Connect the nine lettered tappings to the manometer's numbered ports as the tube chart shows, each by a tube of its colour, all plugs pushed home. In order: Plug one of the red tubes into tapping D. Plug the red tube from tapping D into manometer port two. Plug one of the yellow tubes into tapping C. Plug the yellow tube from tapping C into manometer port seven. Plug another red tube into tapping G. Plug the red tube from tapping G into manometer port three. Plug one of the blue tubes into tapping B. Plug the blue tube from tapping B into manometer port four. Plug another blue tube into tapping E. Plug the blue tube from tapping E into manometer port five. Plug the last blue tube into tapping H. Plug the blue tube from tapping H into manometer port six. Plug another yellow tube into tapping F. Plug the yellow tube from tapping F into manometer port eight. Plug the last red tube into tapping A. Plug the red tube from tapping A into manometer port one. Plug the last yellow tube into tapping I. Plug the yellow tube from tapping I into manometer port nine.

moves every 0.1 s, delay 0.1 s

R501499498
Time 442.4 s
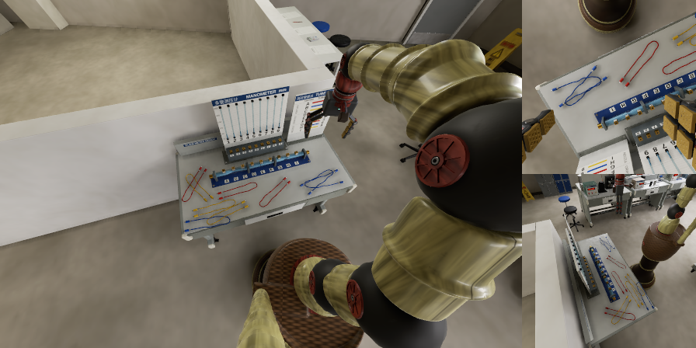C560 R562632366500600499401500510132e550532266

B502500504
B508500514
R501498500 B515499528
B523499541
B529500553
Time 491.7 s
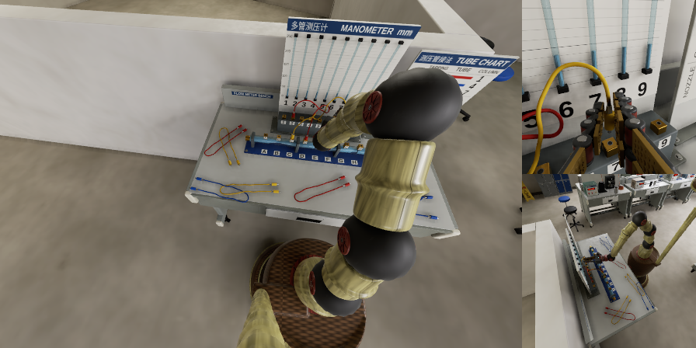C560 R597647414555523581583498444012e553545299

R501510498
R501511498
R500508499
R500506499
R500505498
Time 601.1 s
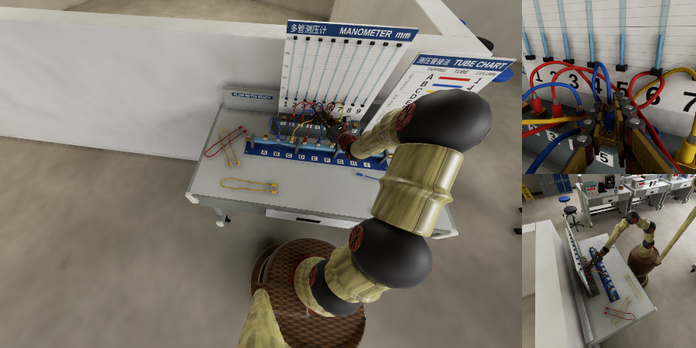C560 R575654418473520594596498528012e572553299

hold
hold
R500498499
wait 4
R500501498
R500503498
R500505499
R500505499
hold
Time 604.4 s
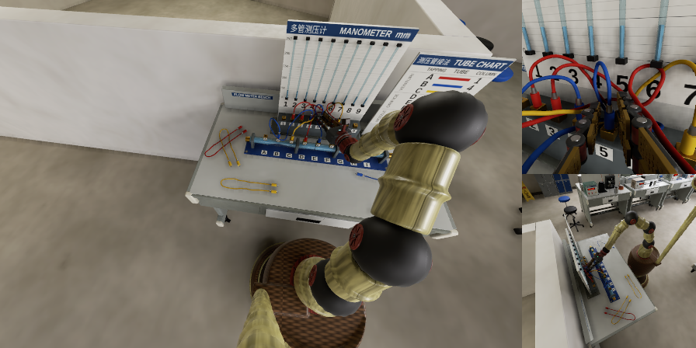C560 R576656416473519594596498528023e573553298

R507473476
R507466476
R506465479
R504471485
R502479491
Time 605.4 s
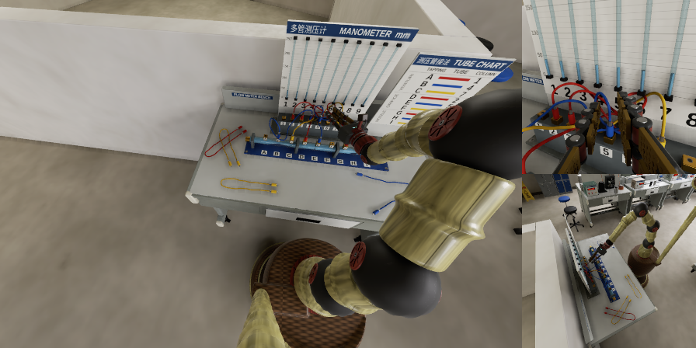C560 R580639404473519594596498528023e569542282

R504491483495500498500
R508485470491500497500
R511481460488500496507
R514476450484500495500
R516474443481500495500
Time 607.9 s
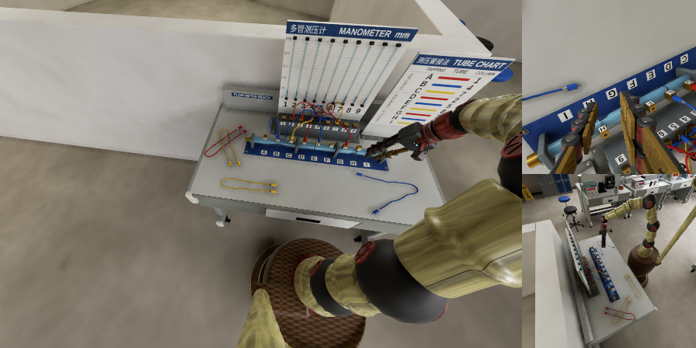C560 R614645350472593523408467522030e571532267

R513516499506450483500
R513515500504450485500
R513517500503450486500
R513516500502450487500
R511514500501454489500
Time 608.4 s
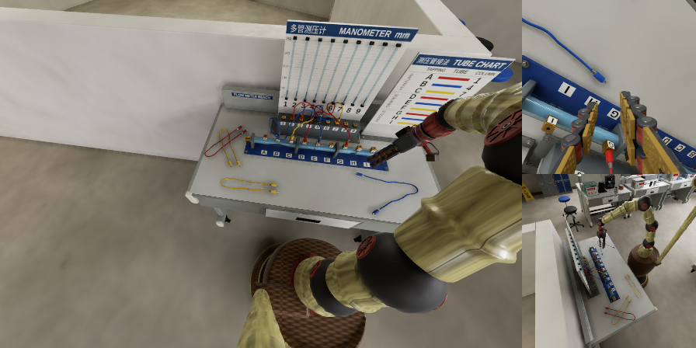C560 R621654350482598510423493437030e574535274

R509511500500461492500
R506508499500472495500
R504504499500482497500
R502501499500491498500
hold
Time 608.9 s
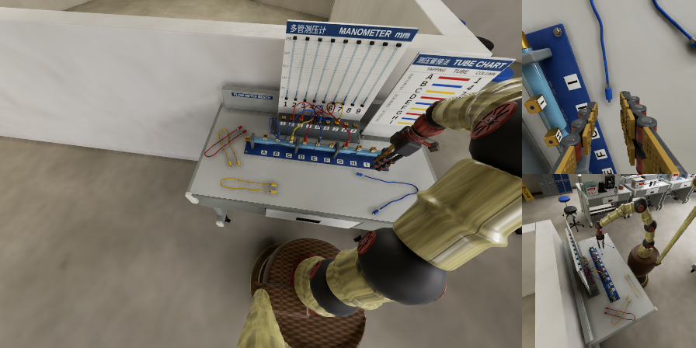C560 R626659350489599502467499406030e576538277

hold
hold
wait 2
R498498499
hold
R498498499
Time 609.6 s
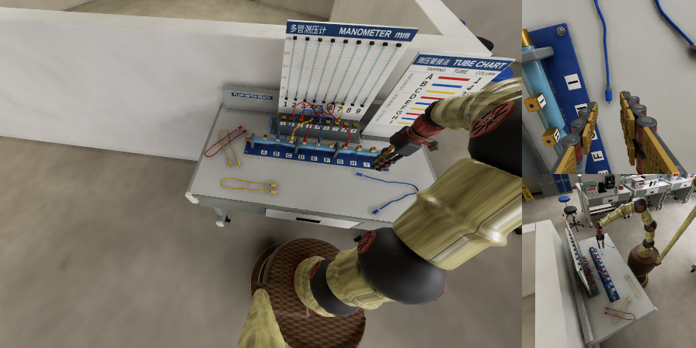C560 R625659351490599502467499406030e576537277

hold
hold
R497511500500500500497
R496525500
R494541501500501500500
R494548501
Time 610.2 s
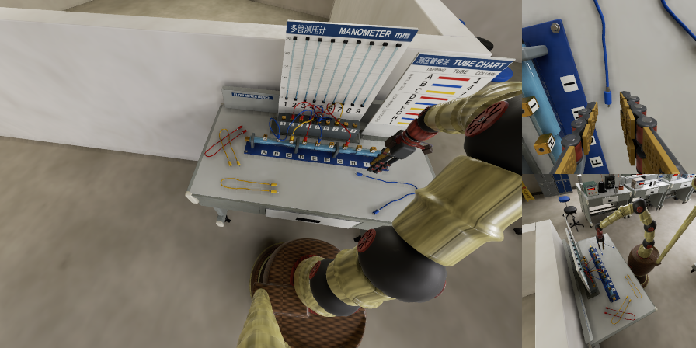C560 R624669351489599502467498406030e579540281

R494543500501501499497
R496530499
R498516499
R499509498
R500502499500500500500
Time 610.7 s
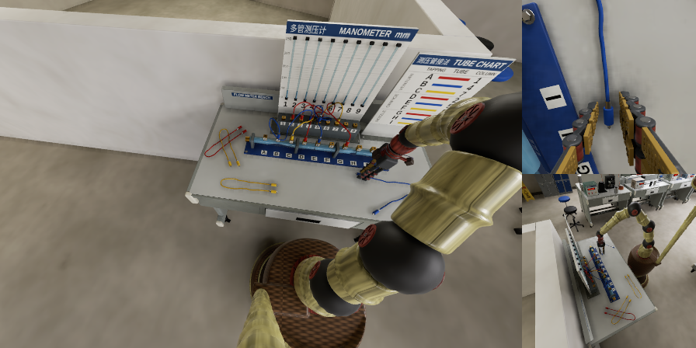C560 R623684351490599503466499406027e582545287

hold
hold
R499500499
hold
hold
R499500499500500500473
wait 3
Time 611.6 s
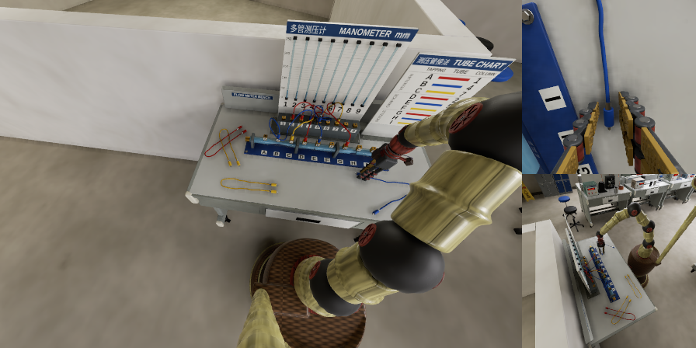C560 R623684351490599502466499406027e582545287

hold
hold
hold
hold
hold
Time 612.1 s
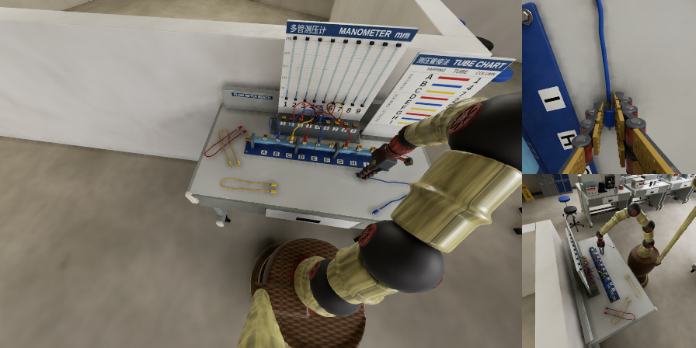C560 R623685351490599502466499406013e582546287

hold
hold
hold
hold
hold
R499491500
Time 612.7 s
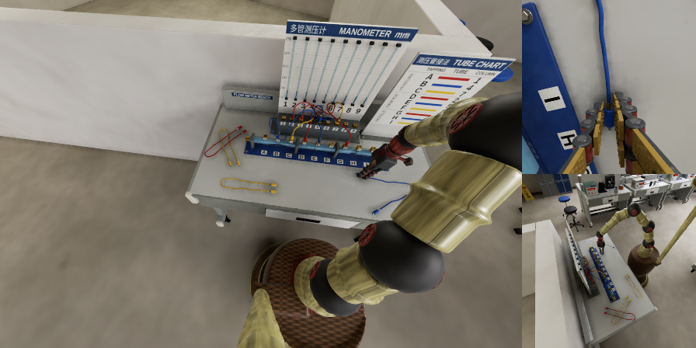C560 R623685351490599502466499406012e582545287

R499483500501499499500
R499469501502497495500
R498459502502494490500
R497449505503490484500
R495446507503486478500
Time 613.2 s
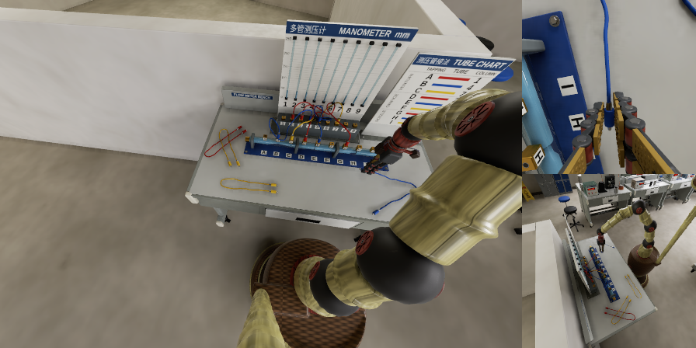C560 R622669352503600505474506404012e572538278

R495443509502483472500
R495443510501481468500
R496445512500481467500
R496449512499482468500
R496458514500483470500
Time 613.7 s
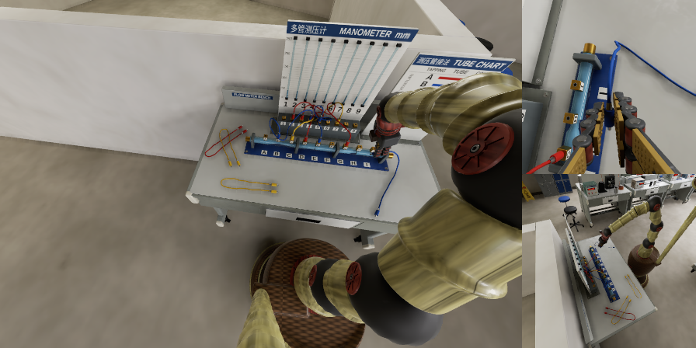C560 R621641358551585516512511401012e555530262

R496470514503483472500
R497485515505483476500
R497497514507484480500
R496505515508485483500
R496510514509485484500
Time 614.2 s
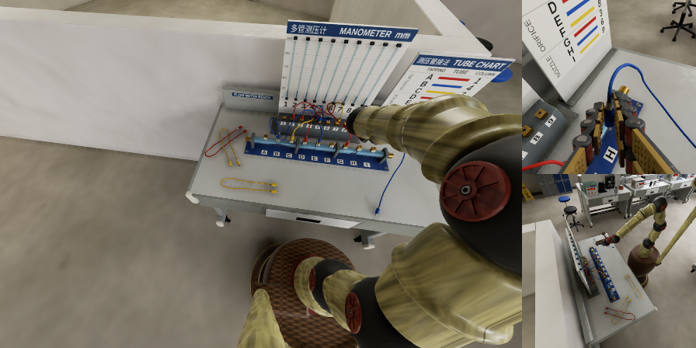C560 R619634367572557539543507410012e551532257

R496511515509485483500
R496513515509485481500
R495516516509487480500
R495522515509489480500
R495526512508491483500
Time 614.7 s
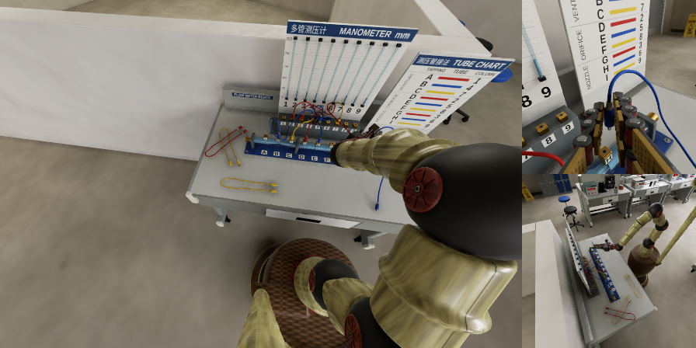C560 R617642375574525563564501424012e552544266

R496528508505493488500
R499524503503497493500
R501518499
R501510498
hold
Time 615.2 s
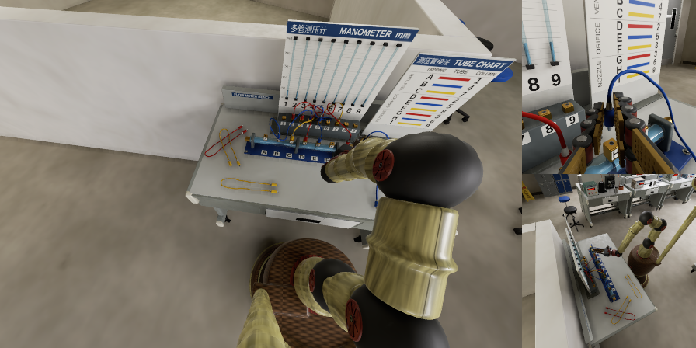C560 R616653377572512568569497427012e555554278

hold
hold
hold
hold
R502499499
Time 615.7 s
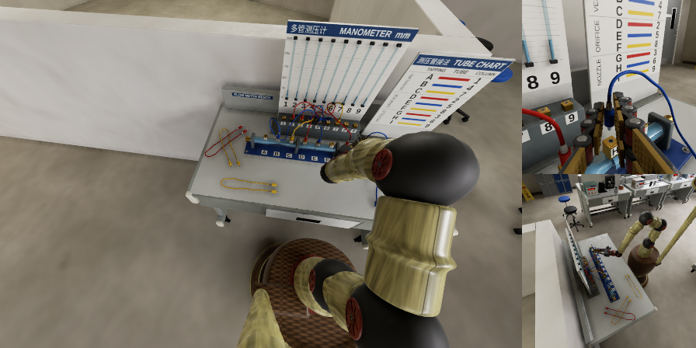C560 R616653377572513568569497427012e555554278

hold
hold
hold
R501504499
R502510499
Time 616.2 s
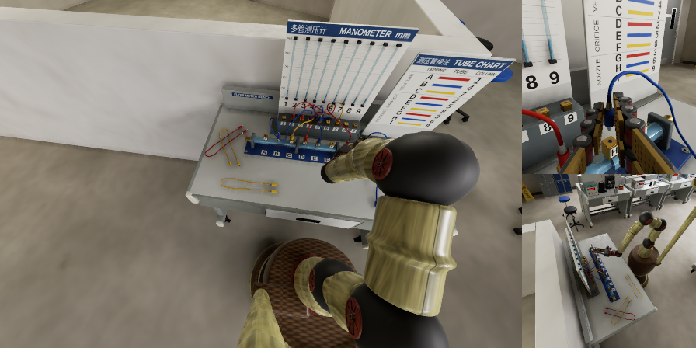C560 R616654377572513568569497427012e555554279

R501512499
R500509499
R500505499
R501504499
R501504499
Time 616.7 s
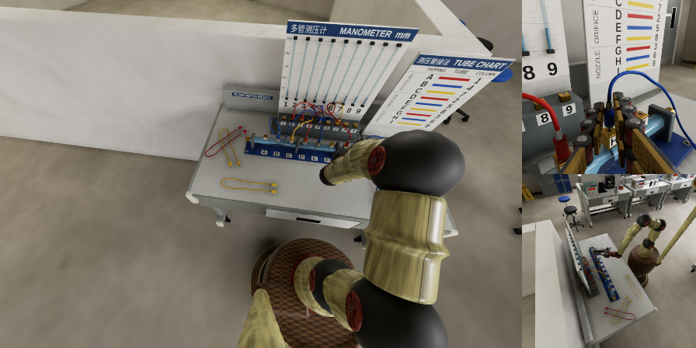C560 R617659377572512568569497427012e556557283

R500505499
hold
hold
hold
hold
R500505498
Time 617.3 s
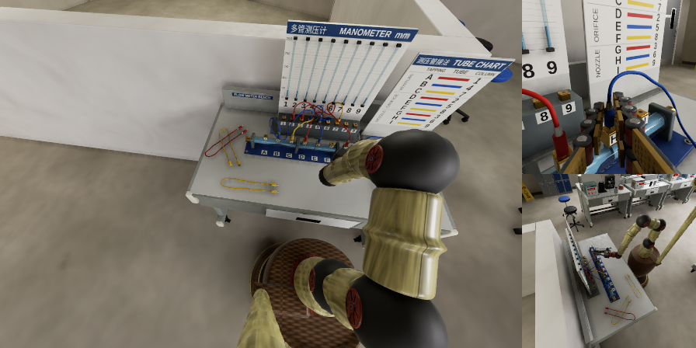C560 R617660378573512568568497427012e556558284

R500508498
R500510498
R500511498
R500512498
R500510498
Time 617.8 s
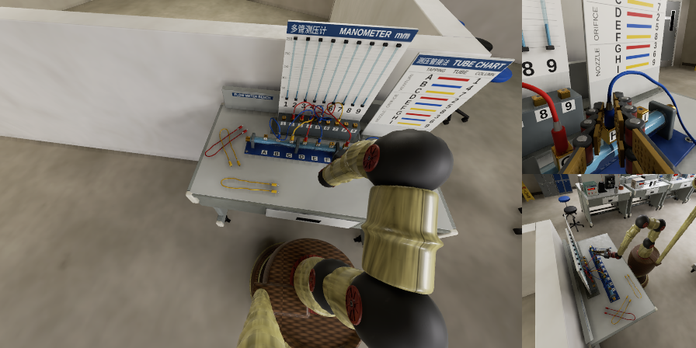C560 R617661378573510568568497427012e557560286

R500511498498499502500
hold
hold
R500505498497500503510
R501500499497500503511
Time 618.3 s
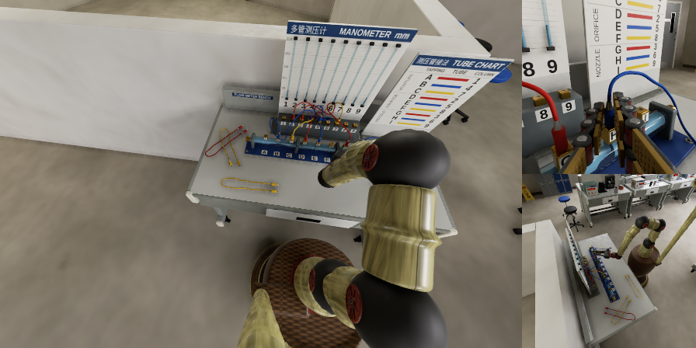C560 R617661378573510568569497427012e557560287

R501499499
hold
R500499498
hold
hold
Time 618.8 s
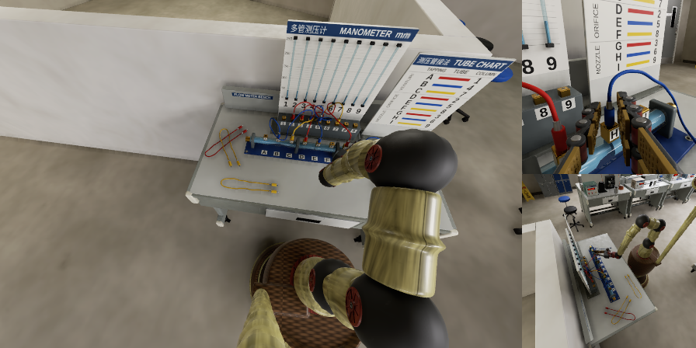C560 R616661377572513568569497427023e556559284

hold
hold
R496495495
R491491491
R486480485
R483471483500500500507
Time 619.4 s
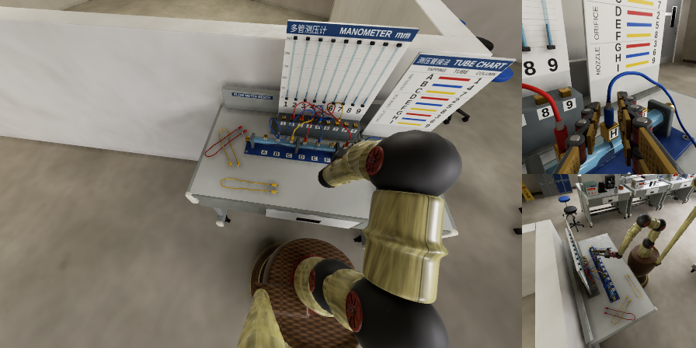C560 R614659375572513568569497427023e554556279

R481463480498500502500
R479462478496500504500
R479465476493501508500
R480473475491502511500
R488482476489506514500
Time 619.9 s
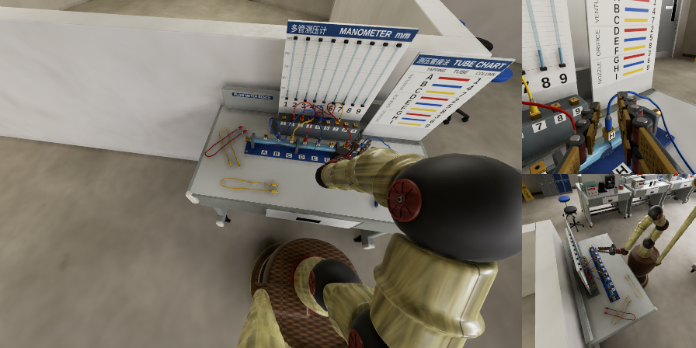C560 R604642364571523566568497427027e548540253

R499490478489510517500
R514495482489516519500
R525498484489521519500
R529500486490523521500
R528501488491522522500
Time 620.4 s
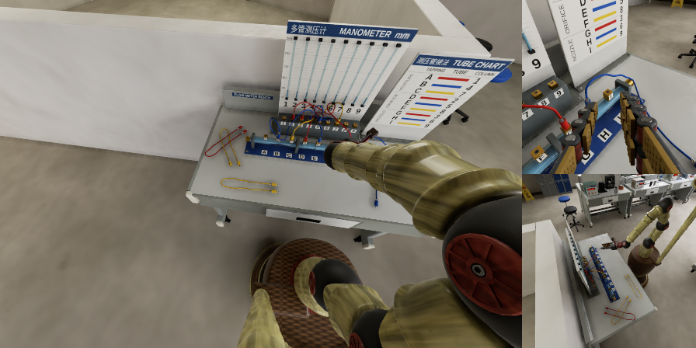C560 R608639354572556541548501412030e548531248

R525500489494519525500
R522500490496515527500
R519499491497513529500
R517499493497512530500
R516500494496512531500
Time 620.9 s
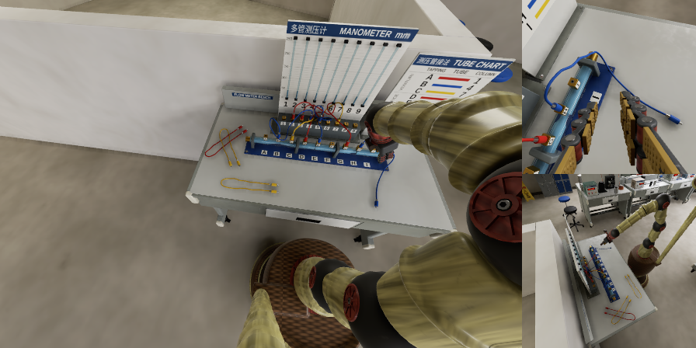C560 R619639349546587516518508402030e553527254

R517500494495513531500
R516500494494512529500
R513499495494511526500
R509499495495508519500
R506499496496506513500
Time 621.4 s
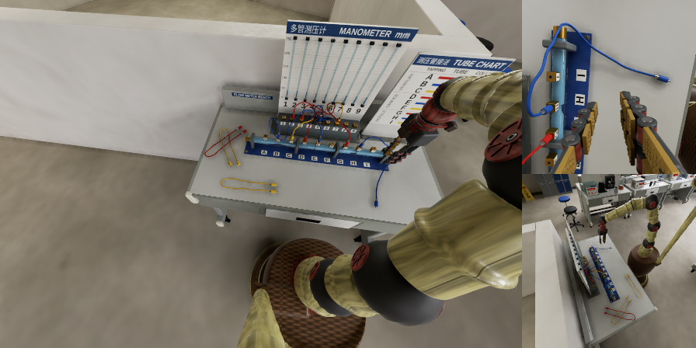C560 R626640346499600503494503400030e568531267

R502499496
R500499498499501502500
hold
R499498499
hold
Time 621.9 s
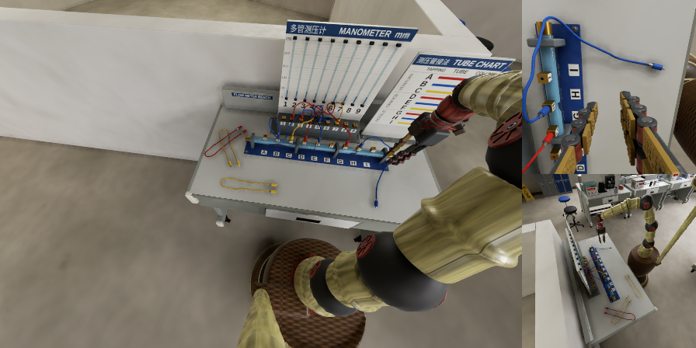C560 R627640345491600500491499400030e571532270

hold
hold
R498499499
hold
R498498499
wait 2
R499500498499506500500
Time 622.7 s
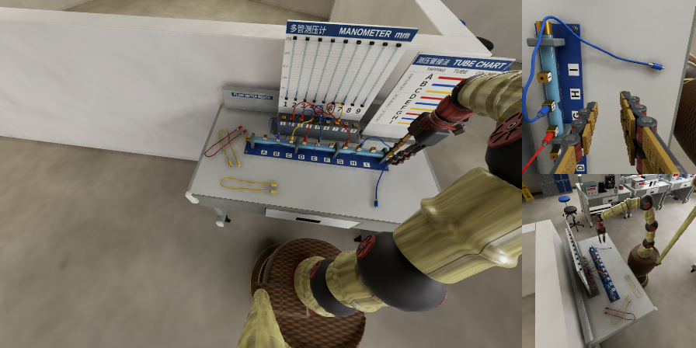C560 R627640345491600500491499400030e571532270

R499501496498514500500
R499504494497524500500
R500506492497533499500
R500508491496543499500
R500509490495550499500
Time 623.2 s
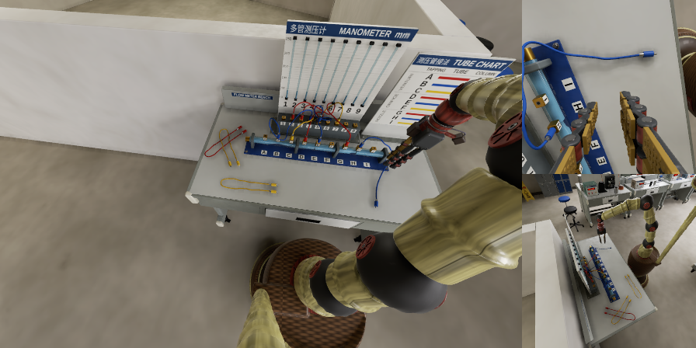C560 R627643343491600499445495416030e571532269

R499509489494553499500
R499509489494553498500
R500509489495553498500
R500510489495553498500
R500510489495553498500
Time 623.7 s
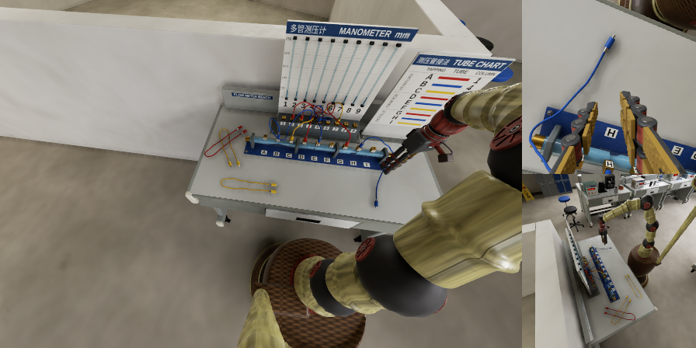C560 R627649337492600497400492497030e571532268

R500510489495553498500
R500510489495553498500
R500510489495553497500
R500509490495553497500
R499509489496553497500
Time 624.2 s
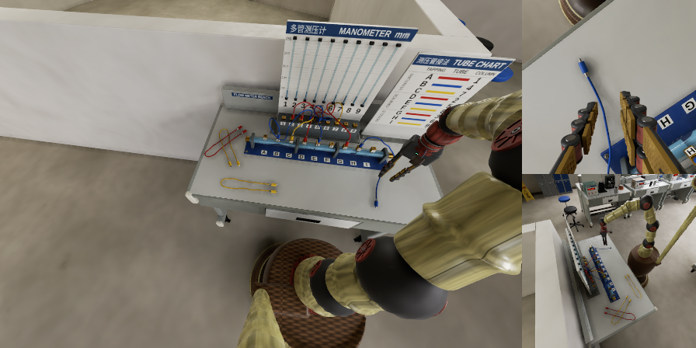C560 R628655332493600495440500580030e572533268

R499509489496553496500
R500510489496553496500
R500510489495553496500
R500510489496553496500
R500510489496553496500
